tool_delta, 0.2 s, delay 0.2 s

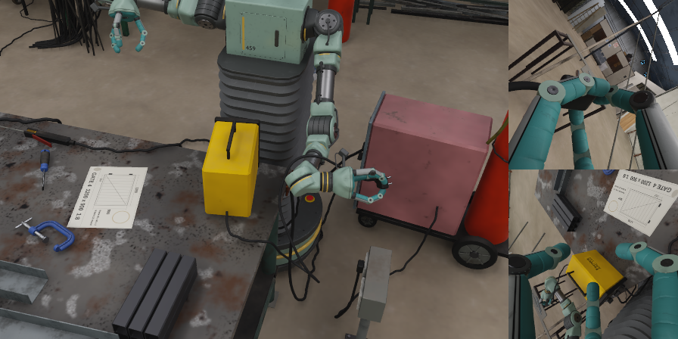R -400 790 1484, 3 73 -68, 19 67 72, 62, tips 0 -39 147, 34 19 146, -34 19 147. L 379 1008 1092, 100 -3 -6, -3 -100 -3, 20, tips 0 6 139, 11 17 133, -2 -27 140. Camera 2003, 0 66 75, 100 -1 0

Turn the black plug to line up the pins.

R500500500500500500501t500501500i500500500m500500500 L494566490472504520511t504481482i462479482m519552461
